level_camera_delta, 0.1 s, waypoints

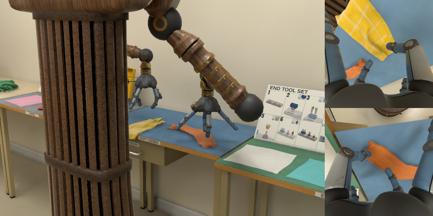R 218 592 1770, 0 100 0, -2 0 100, 66, tips 0 -43 178, 146 0 158, 0 43 179, -146 0 158. L -92 538 2094, 0 100 0, -83 0 56, 65, tips 0 42 179, 144 0 159, 0 -43 179, -146 0 158. Base. Camera 795, 0 26 97, 100 0 0

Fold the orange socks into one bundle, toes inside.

R503540498501493500501t500498501i501500500m500500500r500500499 L500500500500500499501t500499501i502500498m500501500r500500500 B500500500
